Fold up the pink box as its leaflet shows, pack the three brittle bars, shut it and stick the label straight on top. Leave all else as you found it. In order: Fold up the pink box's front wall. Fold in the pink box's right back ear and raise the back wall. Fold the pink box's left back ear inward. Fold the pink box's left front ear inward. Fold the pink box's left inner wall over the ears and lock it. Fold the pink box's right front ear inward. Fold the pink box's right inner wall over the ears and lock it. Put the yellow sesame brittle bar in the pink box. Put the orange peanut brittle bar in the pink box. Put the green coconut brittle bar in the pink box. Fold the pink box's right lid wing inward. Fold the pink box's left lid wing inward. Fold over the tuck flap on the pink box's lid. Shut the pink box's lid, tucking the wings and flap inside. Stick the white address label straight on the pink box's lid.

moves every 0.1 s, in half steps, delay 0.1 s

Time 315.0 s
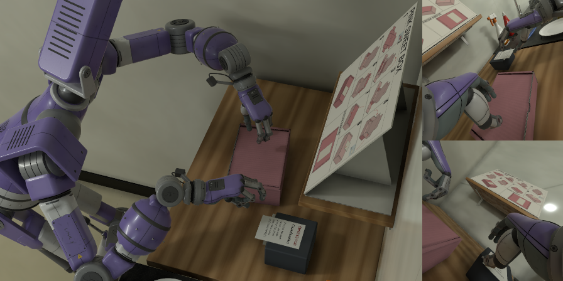C548 R513838506571570498570429503036t515521624i523572626m506572625r490540566e411864468 L520838567503600497449504586041t515481624i524425625m506425625r490460566e466814646

R475518483499530477500 L525496523504538501500
R478522482500530476500 L525496523504540501500
R485528481499530477500 L525496523501540501500
R501546479498526482500e454536567 L525498523501540501500
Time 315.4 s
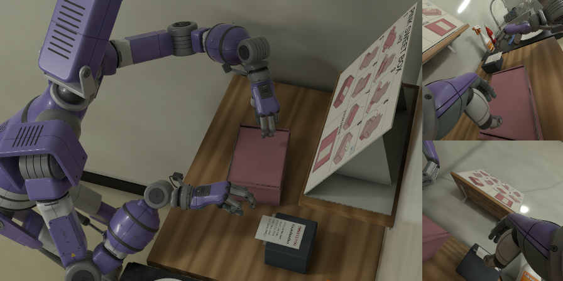C548 R509841502580557482556418489036t515521624i523572626m506572625r490540566e400874481 L525837572501600498476502597041t515481624i524425625m506425625r490460566e469813641

R515558481499518486500e465524555 L525498523503538500500
R515544487500510492500e480514536 L525496520503536500500
Re494508516 L522498518504534501500
R501502499 L513498512503524500500
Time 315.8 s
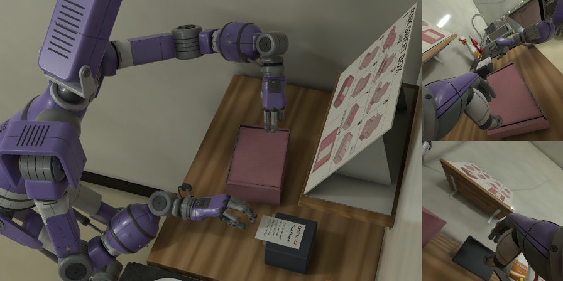C548 R511849498582550473547413484036t515521624i523572626m506572625r490540566e395878489 L530836577500600499503501600041t515481624i524425625m506425625r490460566e473809632

L506498505
L503498503500502500500
hold
hold
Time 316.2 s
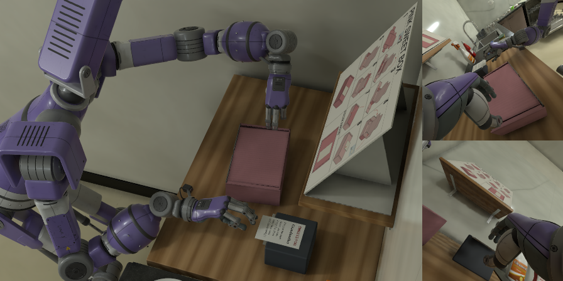C548 R511850498582550472547413484036t515521624i523572626m506572625r490540566e395878489 L532836578500600499511501599041t515481624i524425625m506425625r490460566e474808630

R524500492t500503500i500496500m500497500
R546500485t500505500i500494500m500495500
R501500499t500505500i500494500m500495500
R501502501t500505500i500494500m500495500
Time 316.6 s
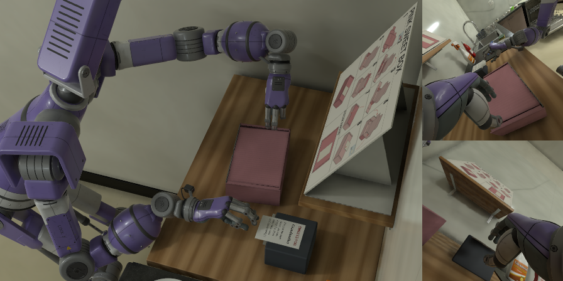C548 R512849497582550472547413484029t515525624i523568626m506569625r490540566e396878489 L531836578500600500510500599041t515481624i524425625m506425625r490460566e474808630

Rt500504500i500494500m500495500
Rt500504500i500494500m500495500
Rt500504500i500494500m500495500
Rt500504500i500493500m500495500
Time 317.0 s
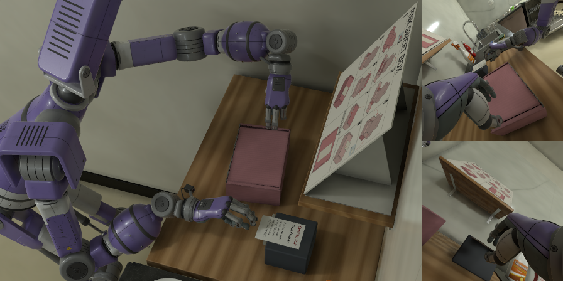C548 R512849497582550472547413484018t515529624i523562626m506563625r490540566e396878489 L531836578500600500510500599041t515481624i524425625m506425625r490460566e474808630

Rt500505500i500493500m500495500
Rt500505500i500493500m500494500
Rt500505500i500495499m500494500
Rt500505500m500494500
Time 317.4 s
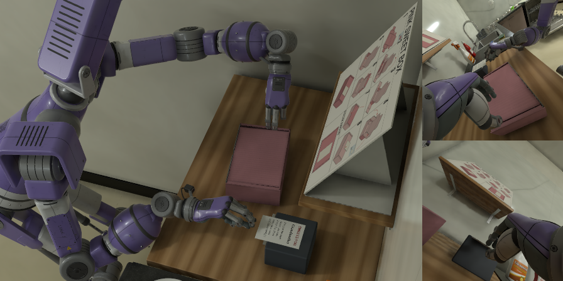C548 R512849497582550472547413484006t515534625i524554626m506557626r490540566e396878489 L531836578500600500510500599041t515481624i524425625m506425625r490460566e474808630

R503504500t500505500
Rt500505500e496494502 L503504500e499496499
R503506500t500502499m500498499e490486505 Le497492500
Rt500506498i499496499m500496498r500500499e486480509 Le496488499
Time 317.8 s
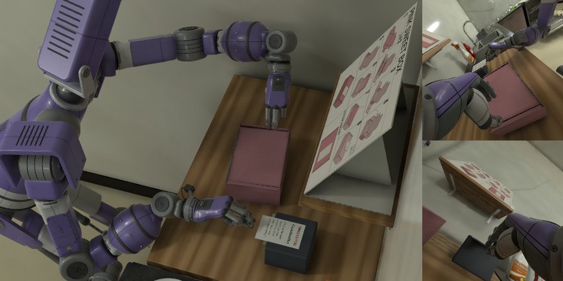C548 R512850498582550472547413484000t515540625i524551625m506551626r490540566e396877489 L531836578500600500510500599041t515481624i524425625m506425625r490460566e473807630

Rt501511496i499494498m499494497r500500497e485476510 Le496486499
R497502500t501514495i498493498m499493497e483472512 Le494482497
Rt500505498i499498499m500498499r500500497e481468515 Le494480497
Rt500502499r500500497e482464516 Le493478496
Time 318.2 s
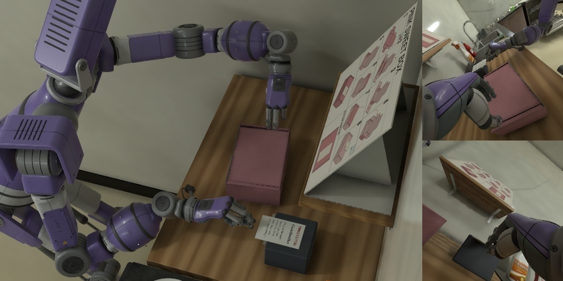C548 R512850498582550472547413484000t515542624i524550625m506549625r490540563e394873491 L532836578500600500510500599041t515481624i524425625m506425625r490460566e473804629

Rm500499499e484462518 Le493476496
Rr500501498e485464519 Le493474493
R500502500e487466517 Le493476493
Ri500498500r500501500e489468515 Le494478492
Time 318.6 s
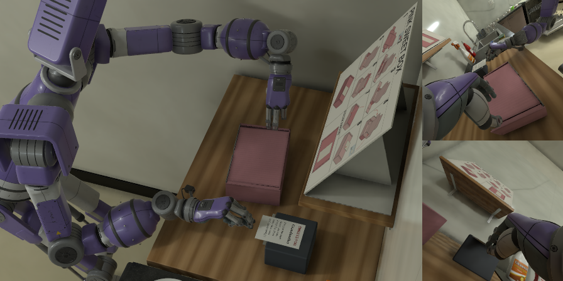C548 R512850498582550472547413484000t515541624i523550625m506549625r490540560e390865495 L532836578500600500510500599041t515481624i524425625m506425625r490460566e471799628

R500500500e492472512 L499500499e494480492
Re495478509 L500498500e495482493
R500498500 L500498500e497488497
Le499496499
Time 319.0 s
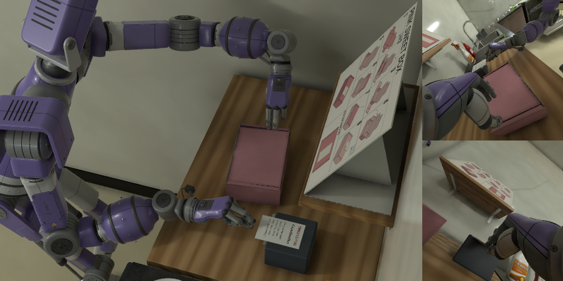C548 R512850498582550472547413484000t515541624i524550626m506550625r490541560e388859498 L532836578500600500510500599041t515481624i524425625m506425625r490460566e470794626

hold
hold
hold
R500498497 L499498499
R498498493 L497498494 B501503500
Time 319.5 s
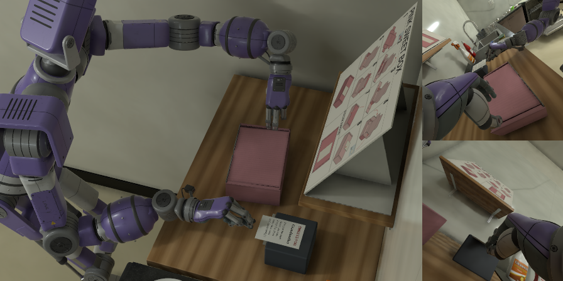C548 R512850497582550472547413484000t515541624i524549625m506549625r490541560e388858498 L532836578500600500510500599041t515481624i524425625m506425625r490460566e470794626

R495500487 L495500487 B501506500
R495500485 L495500482 B502509500
R492500479 L492500479 B502512500
R490498472 L492500473 B503514500
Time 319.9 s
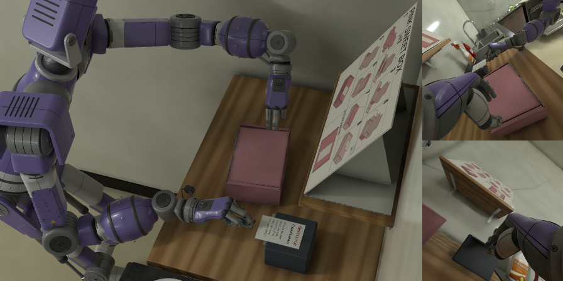C548 R512850497582550473547413484000t515541624i524549625m506549625r490541560e388858499 L531836578500600500510500599041t515481624i524425625m506425625r490460566e471795629

R492500473 L492500473 B503514500
R492500473 L492500473 B503514500
R492500473 L491500475 B502513500
R492498479 L492500479 B502511500
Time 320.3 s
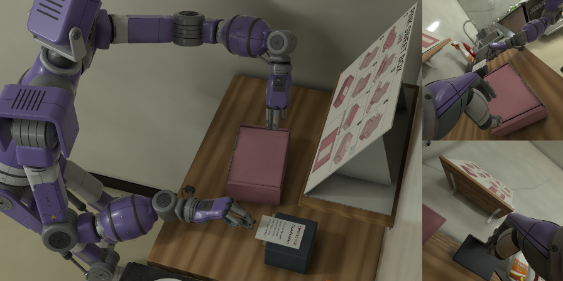C548 R512850497582550472547413484000t515541624i524549625m506549625r490541560e388857500 L532836578500600500510500599041t515481624i524425625m506425625r490460566e472796633

R494498483 L494498483 B502509500
R495500487 L497498489 B501506500
L498500493
hold
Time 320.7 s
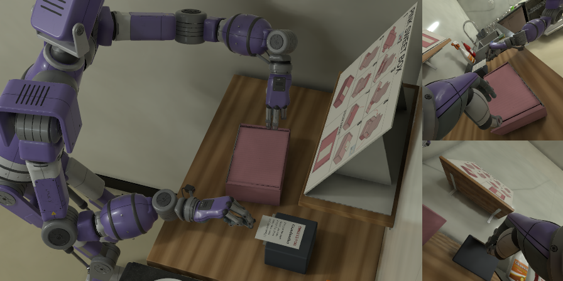C548 R512850498582550472547413484000t515541624i524549625m506549625r490541560e387857502 L532836578500600500510500599041t515481624i524425625m506425625r490460566e474797636

hold
hold
L501500501
hold
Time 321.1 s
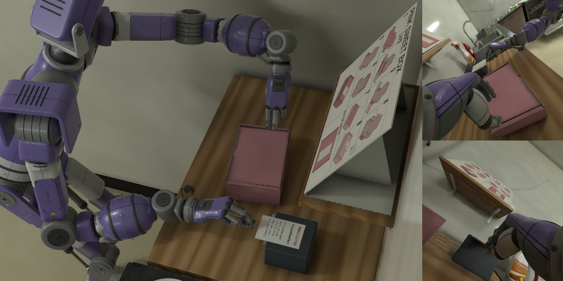C548 R512850497582550472547413484000t515541624i524549625m506549625r490541560e387857502 L531836578500600500510500599041t515481624i524425625m506425625r490460566e474797636

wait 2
Rt500503500i500500499m500501500
R503500500t500496500i501507501m500507501r500500502
Rt500489500i500512500m500514501r500499505
Rt500487500i501516501m500516501r500499505
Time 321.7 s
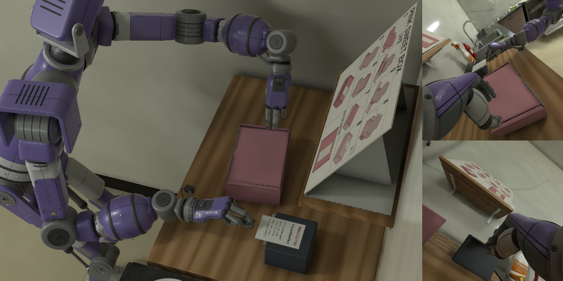C548 R512850497582550472547413484000t515539624i524550626m506554625r490541561e387857502 L531836578500600500510500599041t515481624i524425625m506425625r490460566e474796636

R501498499t500489500i500514499m500511500
R504498498
R511500497r500500501
R518500495
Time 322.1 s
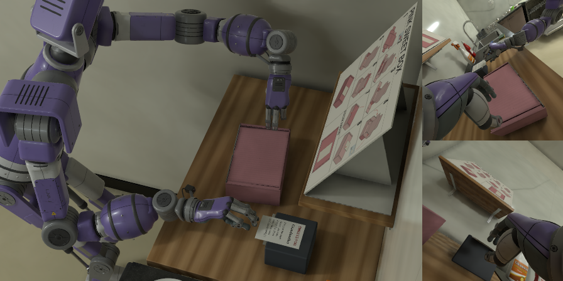C548 R513849497582550472547413484024t515527624i524566626m506567625r490540566e388857502 L531836578500600500510500599041t515481624i524425625m506425625r490460566e474796636

R524498492
R525500491
R524500492
R520500494
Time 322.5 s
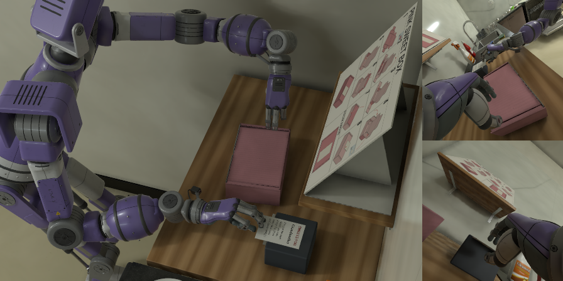C548 R518850495582550472547413484026t515526624i524567626m506567625r490540566e393856502 L531836578500600500510500599041t515481624i524425625m506425625r490460566e474796636

R513498495
hold
hold
hold
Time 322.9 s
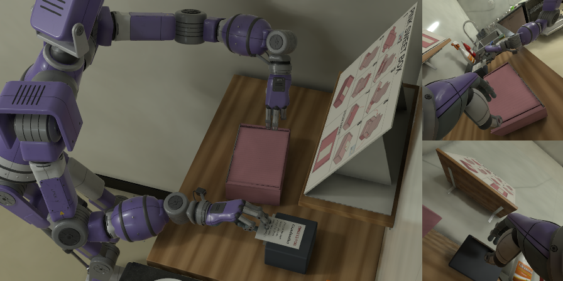C548 R520849495582550472547413484026t515526624i524567626m506567625r490540566e395856502 L531836578500600500510500599041t515481624i524425625m506425625r490460566e474796636

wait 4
R501500499t500505500i500494500m500495500
R504500498
Rt500505500i500494500m500495500
Rt500504500i500494500m500495500
Rt500503500i500494500m500495500
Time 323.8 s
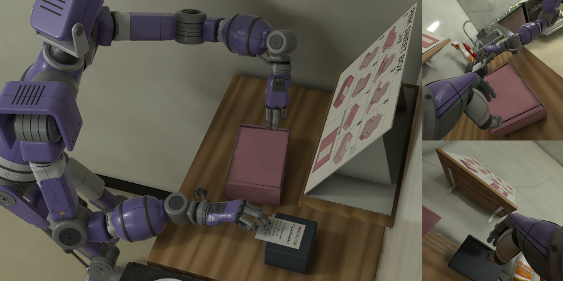C548 R520849494582550472547413484016t515531624i524562626m506562625r490540566e395856502 L531836578500600500510500599041t515481624i524425625m506425625r490460566e474796636

Rt500504500i500494500m500495500
Rt500504500i500493500m500494500
Rt500504500m500495500
Rt500504500i500498499m500494500
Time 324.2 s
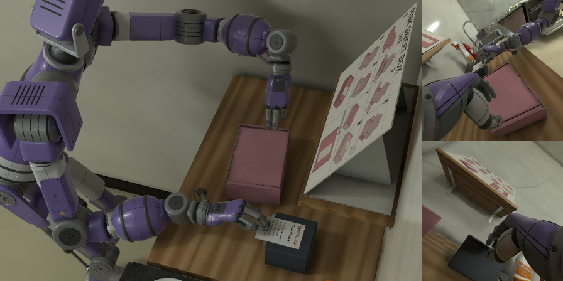C548 R520849494582550472547413484005t515535624i524555626m506556626r490540566e395856502 L531836578500600500510500599041t515481624i524425625m506425625r490460566e474796636

Rt500505500
Rt500503499i499495499m500498499
Rt501509497i498492498m499496497r500500498
Rt501513495i497490497m499493495r500500497
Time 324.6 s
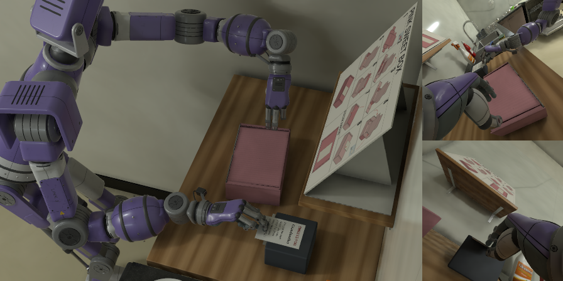C548 R520849494582550472547413484002t515536625i524553626m507554626r490540566e395856502 L531836578500600500510500599041t515481624i524425625m506425625r490460566e474796636

Rt501515495m499492496
Ri498491496r500500497
Ri498490496r500500497
Rt502511496
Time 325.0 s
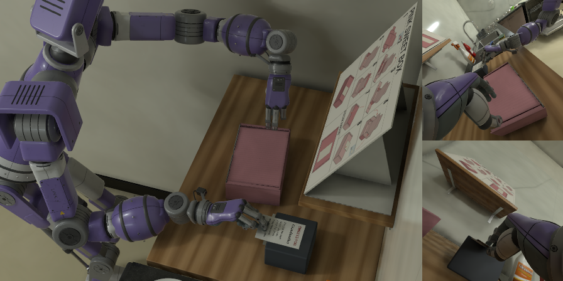C548 R520849495582549472547413484000t515539624i524552626m506553625r490540562e395856502 L531836578500600500510500599041t515481624i524425625m506425625r490460566e474796636

Rr500500497
hold
Rt501512496r500501497
hold
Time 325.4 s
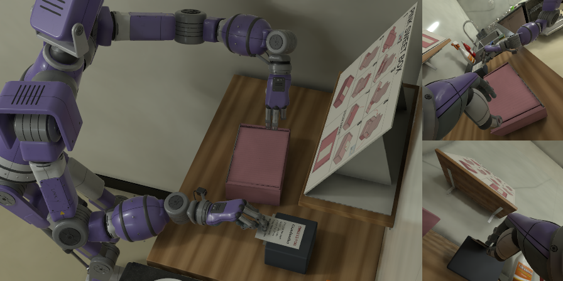C548 R520849494582549472547413484000t515539624i525551626m506552625r490540559e395856502 L531836578500600500510500599041t515481624i524425625m506425625r490460566e474797636

hold
R499502501r500501498
R496498502
R494492503
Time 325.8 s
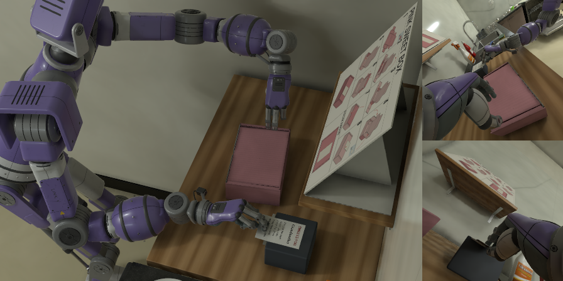C548 R520848494582549472547413484000t515539624i525551626m506552625r490542557e395856502 L531836578500600500510500599041t515481624i524425625m506425625r490460566e474797636

R490484505
R485476505
R480468506
R480462506
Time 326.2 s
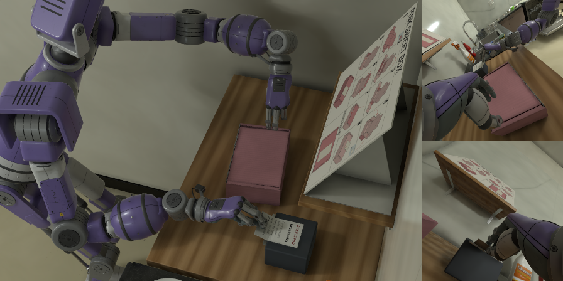C548 R519846495582550472547413484000t515539624i524549625m506551625r490542556e394856500 L532836578500600500510500599041t515481624i524425625m506425625r490460566e474796636

R480454506e493488466
R476438511e498484460
R475426518e506484464
R482436540500496500500
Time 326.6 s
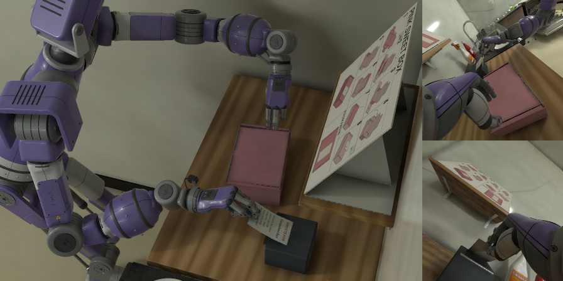C548 R513833497582550472547413484000t515539624i524549625m506551625r490542556e394852492 L531836578500600500510500599041t515481624i524425625m506425625r490460566e474796636

R494458563
R504478580500494500500
R509490587500494500500i497494498r500501500
R512498590500494500500e529514551
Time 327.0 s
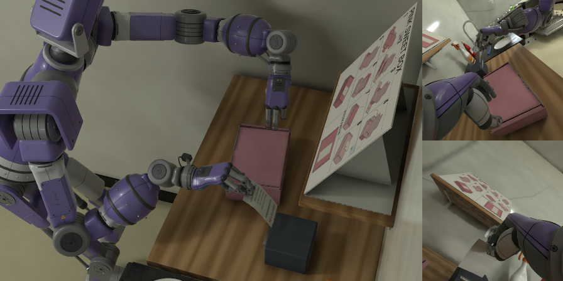C548 R512826511583550475548413486000t515539624i524549625m506551625r490542556e399854498 L531836578500600500510500599041t515481624i524425625m506425625r490460566e474796636

R510500589500494500500e527510550
R512500587500492500500e526508551
R512500587500492500500e531502540
R513502589500494500500e543492515
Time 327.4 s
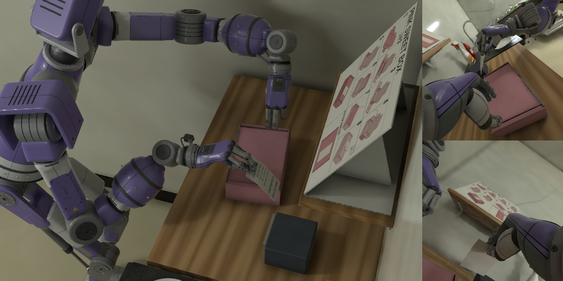C548 R515825527584550478549413487000t514539624i523549625m506551625r490543556e403856506 L531836578500600500510500599041t515481624i524425625m506425625r490460566e474796636

R513504589500494500500e550488508
R514508582500494500500e547486508
R513510575500494500500e546484507
R509506549500496500500e534486499
